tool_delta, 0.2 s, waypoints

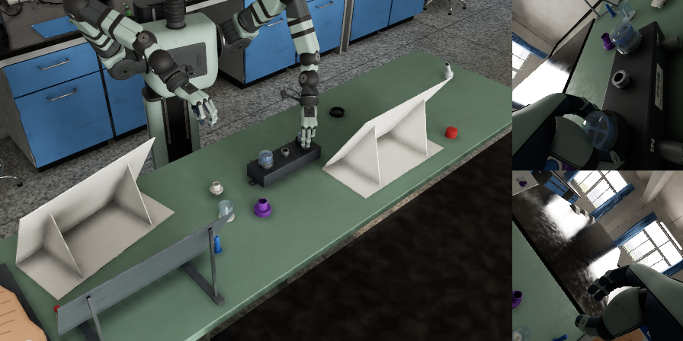R -136 789 1205, 25 94 -21, 72 -33 -61, 29, tips 12 18 104, 20 60 105, 5 60 105, -8 34 56. L 164 1023 1449, 0 100 -1, -1 1 100, 50, tips 13 -8 105, 20 -72 105, 5 -70 106, -9 -37 47. Base. Camera 1097, 0 62 78, 100 0 0

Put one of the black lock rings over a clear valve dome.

R500500500500500500499t500500500i500500500m500500500r500500501 L500502500500501550485t500476496i499515499m500513497r500500500 B500500500
